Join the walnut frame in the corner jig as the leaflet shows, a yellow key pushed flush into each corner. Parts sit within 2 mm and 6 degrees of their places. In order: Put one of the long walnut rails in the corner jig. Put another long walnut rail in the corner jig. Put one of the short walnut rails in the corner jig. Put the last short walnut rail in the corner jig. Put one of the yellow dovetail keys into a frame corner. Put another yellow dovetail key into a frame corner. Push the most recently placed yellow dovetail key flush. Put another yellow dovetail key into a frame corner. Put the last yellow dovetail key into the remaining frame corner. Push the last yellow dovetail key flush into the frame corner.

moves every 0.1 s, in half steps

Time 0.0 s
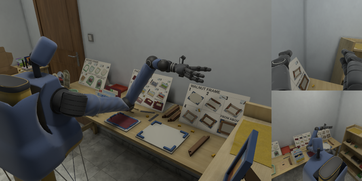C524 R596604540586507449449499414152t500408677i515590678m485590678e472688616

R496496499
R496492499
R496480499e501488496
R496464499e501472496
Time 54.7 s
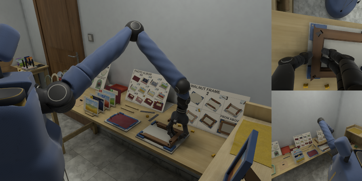C524 R555701524487599501422489562024t500476676i515523677m485523677e492541564

R498508500
R498508500
R498506502500504500500t500521491i500482494m500482493
R498504502502506498500
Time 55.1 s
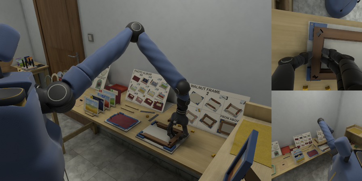C524 R554703524487599501423489563024t500476676i515523677m485522677e492542564

R498506500505504497500
R497508495505500495500
R497508493505498495500
R499506494505498495500
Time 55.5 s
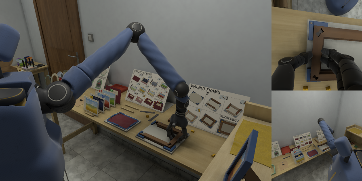C524 R554706524490599505423490563024t500476676i515523677m485523677e493542563

R499504496
R499502496502500500500
hold
hold
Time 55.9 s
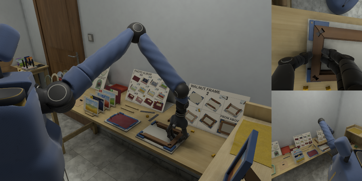C524 R554706524491599506423489562024t500476676i515523677m485523677e495543562

R498498498
hold
Rt500516494i500486496m500486495
Rt500506499i500495499m500495499
Rt500499500i500501500m500501500
Rt500498500i500502500m500502500
Rt500497500i500503500m500503500
Rt500496500i500504500m500504500
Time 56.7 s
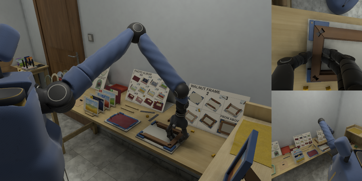C524 R554707524491599506423489562031t500473676i515527678m485526677e495543562

Rt500494500i500505500m500505500
hold
Ri500502500
hold
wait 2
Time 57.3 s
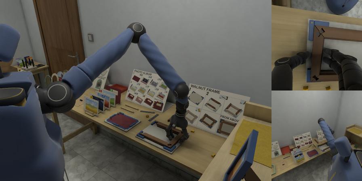C524 R554707524491599506423489562040t500468676i515531678m485530677e495543562

R498482498
R498466500501500496500m500501500
R496448512503500484500t500503500i500497500m500498500
R496440528505502470500t500501500i500499500m500499500
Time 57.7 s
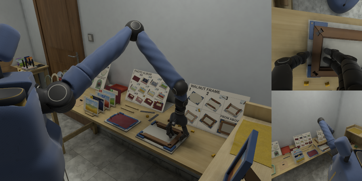C524 R554701525496600507422492562039t500468676i515530678m485530678e490539564

R496448540509502457500t500504499i500497499m500497500
R496466550512502447500t500499500i500501500m500500501
R498480561515502444500t500499501
R499484569519502444500i500501501
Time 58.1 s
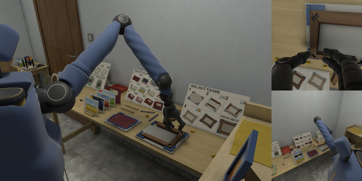C524 R555693536531594514425515564037t500469676i515529678m485529678e473532575

R501486585522500449500e453510541
R502488600523498457500e459518542
R505494610518498479500e462516536
R508500615510498500500e468508525
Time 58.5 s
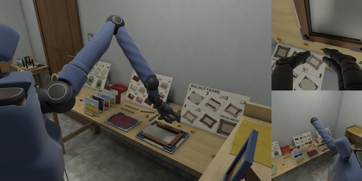C524 R556691554555580526430526567038t500469677i515530678m485530678e462533583

R510504613499498522500
R512506605488498539500
R511508593479498545500
R510512579475500545500
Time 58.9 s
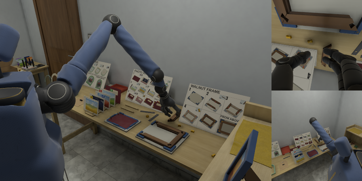C524 R558693577539589523426515565038t500469677i515530678m485530678e458532585

R508514564473500542500
R508516552474500536500
R506520537477500529500
R503522529482500523500
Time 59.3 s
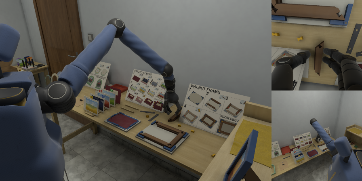C524 R560698591509600503423506563038t500469677i515530678m485530678e465539585

R501520516490500515500
R499516508495500507500
R498508502
hold
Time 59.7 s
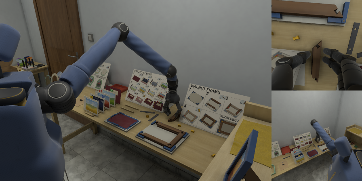C524 R560702594502600497422504563038t500469677i515530678m485530678e469544585

hold
R499506496
R497518495
R497524495502502500500
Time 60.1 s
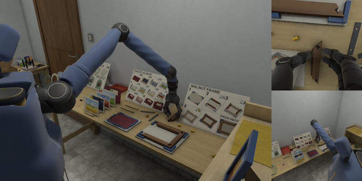C524 R560704594502600497422503563038t500469677i515530678m485530678e470545585

R496522497
R498518498
R498512500
hold
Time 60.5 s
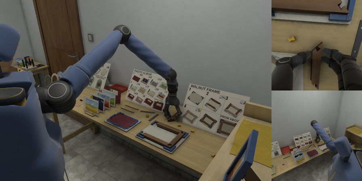C524 R560709594502600498423503564038t500469677i515530678m485530678e472548586

R496498497
Rt500501500i500499500m500499500
R498498498
Rt500505500i500495500m500495500
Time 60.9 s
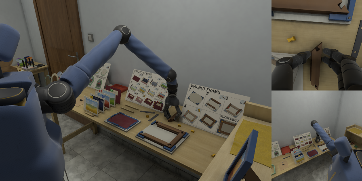C524 R560709594502600498423503564037t500469677i515529678m485529678e472548586

Rt500506500i500494500m500494500
Rt500506500i500494500m500494500
Rt500501499i500499499m500499499
Rt500505498i500496498m500496498
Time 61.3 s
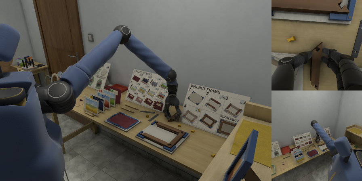C524 R560709594502600498423503564028t500474677i515525679m485525679e472548586

hold
Rt500507498i500495499m500495499
Rt500507498i500495499m500494499
Rt500508498i500494499
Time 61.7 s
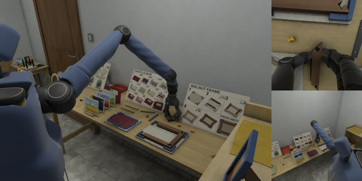C524 R560709594502600498423503564026t500475676i515524678m485524678e472548586

R496496497i500493498m500493498
R489496494t500509497
R477496490
R462496486t500511497i500492498m500492498
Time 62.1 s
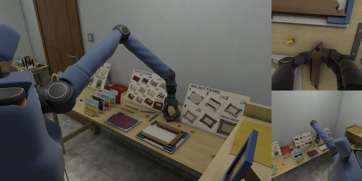C524 R557709593502600498423503564026t500475676i515524678m485524678e470547586

R454496483e485492506
R458496485t500512496i500491497m500490497
R467496489t500509497i500492498m500492498
R483496491t500503499i500497499m500497499
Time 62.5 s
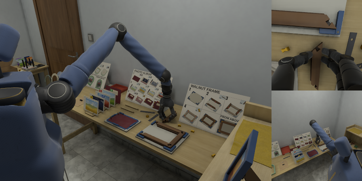C524 R549709590502600498423503564026t500476676i515524678m485524678e465544588

R495496495t500499500i500501500m500501500
R498496498500500500500t500498500i500502500m500502500
Rt500497500i500504500m500503500
Rt500496500i500504500m500504500
